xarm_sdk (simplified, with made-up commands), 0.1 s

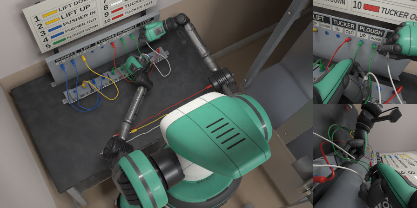R 658 -170 140, 65 29 -70, -25 95 17, 1, tips 21 34 107, 19 56 108, 7 45 62, -10 43 56, -22 42 51. L 593 -127 66, 40 -63 -66, -87 -49 -5, 2, tips 19 -34 107, 18 -57 109, 6 -45 63, -10 -44 55, -23 -42 51. Base. Camera -141 326 1492, 31 -26 -91, -51 -86 7
right.set_servo_cartesian([657.9, -169.8, 139.9, 166.3, 43.5, -175.1])
right.set_gripper_position(11)
right.move_thumb(21.3, 34.3, 107.2)
right.move_index(18.5, 56.3, 107.9)
right.move_middle(6.5, 44.8, 62.2)
right.move_ring(-10.3, 43.3, 56.0)
right.move_little(-21.9, 41.6, 50.8)
left.set_servo_cartesian([593.2, -127.3, 65.8, -175.7, -48.4, -63.7])
left.set_gripper_position(19)
left.move_thumb(18.8, -34.0, 107.3)
left.move_index(18.5, -56.8, 108.6)
left.move_middle(6.4, -45.4, 62.7)
left.move_ring(-10.3, -43.6, 55.4)
left.move_little(-22.6, -42.4, 51.0)
base.move(0.0, 0.0, 0.0)

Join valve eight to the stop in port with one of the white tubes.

right.set_servo_cartesian([658.5, -169.8, 139.6, 166.3, 43.5, -175.1])
right.set_gripper_position(0)
right.move_thumb(20.8, 47.2, 100.2)
right.move_index(20.5, 46.2, 101.9)
right.move_middle(6.5, 44.8, 62.3)
right.move_ring(-10.8, 42.8, 55.3)
right.move_little(-21.4, 41.5, 50.8)
left.set_servo_cartesian([593.5, -127.0, 63.5, -175.9, -48.3, -63.5])
left.set_gripper_position(1)
left.move_thumb(20.7, -60.0, 89.2)
left.move_index(23.6, -33.8, 90.6)
left.move_middle(6.5, -45.4, 62.8)
left.move_ring(-10.6, -43.1, 56.0)
left.move_little(-22.2, -42.3, 51.2)
